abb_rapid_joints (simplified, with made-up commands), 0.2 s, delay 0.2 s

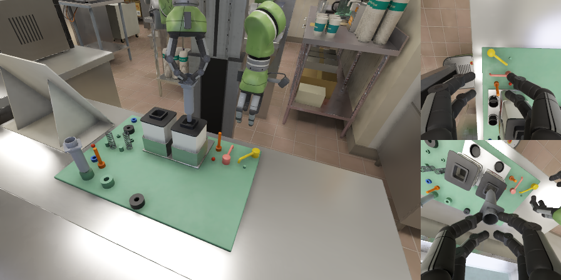R joints -35 -8 68 69 116 148 39, 475 58 1130, 25 10 -96, -39 92 -1, 23, tips 18 -20 147, 18 19 147, -18 12 144, -18 -11 144. L joints 4 -47 83 68 132 132 -60, 391 222 993, 0 0 -100, 99 -13 0, 55, tips 18 36 147, 18 -35 146, -18 -36 146, -18 35 146. Torso joints 848. Base. Camera 965 235 1353, -75 -17 -64, -25 97 4
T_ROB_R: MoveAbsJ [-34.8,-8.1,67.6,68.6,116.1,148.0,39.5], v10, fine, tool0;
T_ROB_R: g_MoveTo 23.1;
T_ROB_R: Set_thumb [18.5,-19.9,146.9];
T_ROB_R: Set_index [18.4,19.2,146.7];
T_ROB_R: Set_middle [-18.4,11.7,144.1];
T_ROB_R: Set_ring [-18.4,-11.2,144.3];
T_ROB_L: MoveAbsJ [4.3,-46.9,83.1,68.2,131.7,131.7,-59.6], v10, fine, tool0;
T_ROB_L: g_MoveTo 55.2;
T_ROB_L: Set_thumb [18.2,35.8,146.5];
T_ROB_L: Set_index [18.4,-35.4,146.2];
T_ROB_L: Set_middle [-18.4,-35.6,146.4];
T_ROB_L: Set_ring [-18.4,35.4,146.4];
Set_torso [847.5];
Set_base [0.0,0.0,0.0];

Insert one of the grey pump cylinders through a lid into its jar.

T_ROB_R: MoveAbsJ [-34.7,-7.8,56.8,74.9,123.1,139.0,46.6], v300, fine, tool0;
T_ROB_R: g_MoveTo 7.8;
T_ROB_R: Set_thumb [18.4,-12.9,144.9];
T_ROB_R: Set_index [18.4,9.3,143.7];
T_ROB_R: Set_middle [-18.4,11.7,144.2];
T_ROB_R: Set_ring [-18.4,-10.8,144.3];
T_ROB_L: g_MoveTo 55.4;
T_ROB_L: Set_thumb [18.2,36.1,146.5];
T_ROB_L: Set_index [18.4,-35.1,146.3];
T_ROB_L: Set_middle [-18.4,-35.9,146.5];
T_ROB_L: Set_ring [-18.4,35.5,146.4];
Set_base [0.0,-0.1,0.0];
